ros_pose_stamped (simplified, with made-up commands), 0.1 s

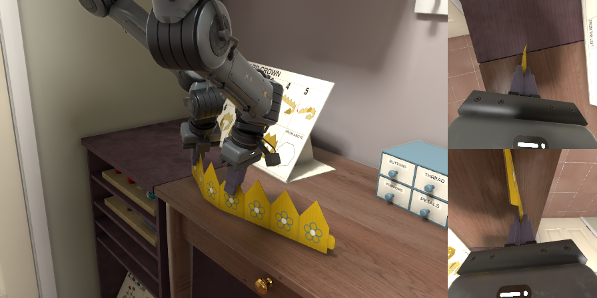R 367 -22 74, -5 25 -97, -98 -21 0, 5. L 406 177 72, 19 46 -87, 92 -38 0, 4. Base. Camera -244 -759 521, 58 73 -35, 79 -62 1
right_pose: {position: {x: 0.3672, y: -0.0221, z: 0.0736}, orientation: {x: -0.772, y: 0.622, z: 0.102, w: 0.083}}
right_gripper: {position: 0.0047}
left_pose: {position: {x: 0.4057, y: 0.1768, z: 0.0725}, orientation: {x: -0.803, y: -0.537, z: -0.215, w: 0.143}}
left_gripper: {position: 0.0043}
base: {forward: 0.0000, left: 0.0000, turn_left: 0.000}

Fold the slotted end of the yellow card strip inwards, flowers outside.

right_pose: {position: {x: 0.3656, y: -0.0196, z: 0.0736}, orientation: {x: -0.793, y: 0.595, z: 0.104, w: 0.079}}
right_gripper: {position: 0.0002}
left_pose: {position: {x: 0.4192, y: 0.1727, z: 0.0725}, orientation: {x: -0.842, y: -0.473, z: -0.226, w: 0.126}}
left_gripper: {position: 0.0000}
base: {forward: -0.0001, left: 0.0000, turn_left: 0.000}
